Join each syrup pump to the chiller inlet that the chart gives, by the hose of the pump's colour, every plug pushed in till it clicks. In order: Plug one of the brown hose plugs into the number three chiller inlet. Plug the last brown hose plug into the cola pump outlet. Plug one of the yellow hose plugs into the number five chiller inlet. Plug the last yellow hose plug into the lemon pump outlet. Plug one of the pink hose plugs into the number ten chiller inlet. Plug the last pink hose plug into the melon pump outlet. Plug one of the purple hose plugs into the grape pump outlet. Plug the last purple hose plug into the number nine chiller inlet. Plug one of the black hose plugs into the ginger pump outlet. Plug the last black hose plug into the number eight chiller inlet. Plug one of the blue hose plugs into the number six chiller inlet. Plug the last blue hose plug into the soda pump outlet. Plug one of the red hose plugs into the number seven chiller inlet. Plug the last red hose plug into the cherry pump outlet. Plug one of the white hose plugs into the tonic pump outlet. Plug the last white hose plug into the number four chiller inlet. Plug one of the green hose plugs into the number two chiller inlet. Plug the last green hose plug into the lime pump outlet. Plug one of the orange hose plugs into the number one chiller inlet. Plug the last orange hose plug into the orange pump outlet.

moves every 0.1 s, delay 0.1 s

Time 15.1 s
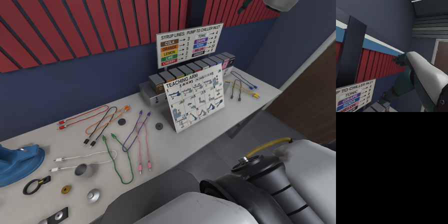C550 R580509410498552585541422548096t515488623i521606624m504606625r487607622l472604602e597506282 E475548

R524486497502509484500
R518488497502507487500
R514490497501506491500
R509492497500504494500
R504495498500502496500
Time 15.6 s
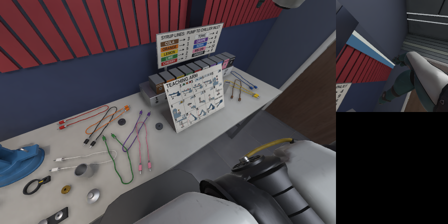C550 R593503409523547585526413541096t515488623i521606624m504606625r487607622l472604602e598507281 E475548

hold
hold
hold
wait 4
R498499500
R496499500500500502500
